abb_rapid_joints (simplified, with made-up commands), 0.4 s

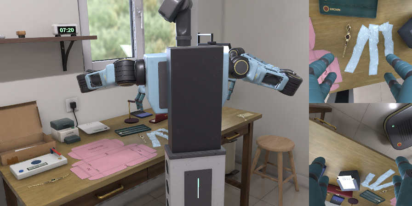R joints -7 70 23 134 -95 101 67, 363 -319 249, 17 14 -98, -87 49 -8, 112, tips 19 -66 131, 19 66 131, -19 66 131, -19 -66 131. L joints 71 45 -72 120 -104 93 7, 420 112 197, 11 -9 -99, 42 -90 13, 85, tips 19 50 131, 19 -51 131, -19 -51 131, -19 51 131. Torso joints 691. Base. Camera -1059 274 584, 96 -13 -25, -14 -99 -3
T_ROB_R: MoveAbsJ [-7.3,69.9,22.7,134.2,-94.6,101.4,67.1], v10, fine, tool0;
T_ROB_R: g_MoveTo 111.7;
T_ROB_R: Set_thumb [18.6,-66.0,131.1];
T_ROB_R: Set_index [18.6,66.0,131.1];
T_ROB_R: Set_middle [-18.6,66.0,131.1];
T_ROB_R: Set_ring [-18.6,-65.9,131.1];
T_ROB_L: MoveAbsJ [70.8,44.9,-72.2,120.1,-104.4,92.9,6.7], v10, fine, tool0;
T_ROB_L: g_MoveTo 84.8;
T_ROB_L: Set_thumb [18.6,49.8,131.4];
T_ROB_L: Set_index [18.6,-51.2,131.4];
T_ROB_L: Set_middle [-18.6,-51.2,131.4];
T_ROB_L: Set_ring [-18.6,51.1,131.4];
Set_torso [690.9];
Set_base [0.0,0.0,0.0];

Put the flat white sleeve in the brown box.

T_ROB_R: MoveAbsJ [-7.4,69.7,22.8,134.2,-94.6,101.4,67.0], v10, fine, tool0;
T_ROB_R: Set_thumb [18.6,-65.8,131.2];
T_ROB_R: Set_index [18.6,65.7,131.2];
T_ROB_R: Set_middle [-18.6,65.7,131.2];
T_ROB_R: Set_ring [-18.6,-65.7,131.2];
T_ROB_L: MoveAbsJ [67.4,26.8,-80.6,106.7,-111.7,92.2,13.2], v300, fine, tool0;
T_ROB_L: g_MoveTo 52.0;
T_ROB_L: Set_thumb [18.6,31.8,131.4];
T_ROB_L: Set_index [18.6,-33.7,131.4];
T_ROB_L: Set_middle [-18.6,-33.7,131.4];
T_ROB_L: Set_ring [-18.6,33.6,131.5];
